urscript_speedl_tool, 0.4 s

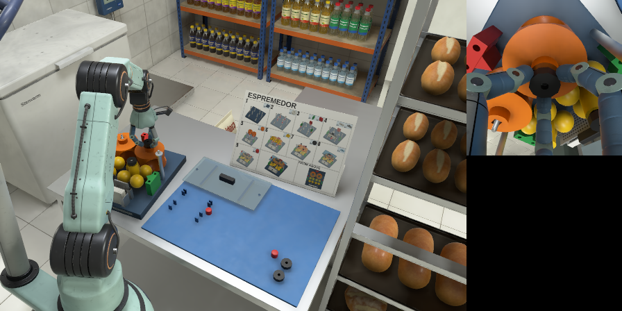R -306 874 1071, 0 100 0, -20 0 -98, 29, tips 0 -22 146, 20 12 146, -20 11 146. Base. Camera 1022, 0 66 75, 100 -1 0

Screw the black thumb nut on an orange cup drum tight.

speedl(in_tool([-0.002, 0.000, -0.001, 0.00, 0.00, 1.97]), a=5)
rq_move(232)
set_thumb([0.000, 0.013, -0.007])
set_index([-0.016, -0.009, -0.010])
set_middle([0.014, -0.011, -0.010])
set_base([0.000, 0.000, 0.000])
